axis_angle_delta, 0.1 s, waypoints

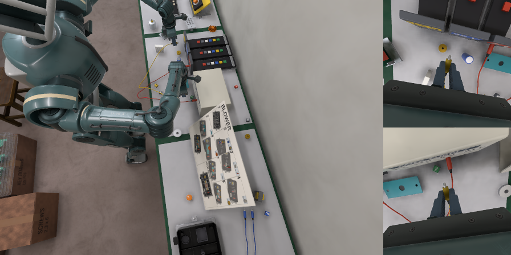R 470 -33 100, 12 0 -99, 1 -100 0, 11. L 472 306 114, 14 0 -99, 0 -100 0, 10. Base. Camera 394 -538 948, 9 34 -94, 98 -18 3

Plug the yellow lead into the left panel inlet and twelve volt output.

right position: 1.8 0.0 -2.7; rotation: 0.48 -0.69 -0.54 1.0; gripper: 0.0
left position: 1.7 0.1 -2.6; rotation: -0.21 -0.98 0.05 0.2; gripper: 0.0
base: 0.0 0.0 0.0
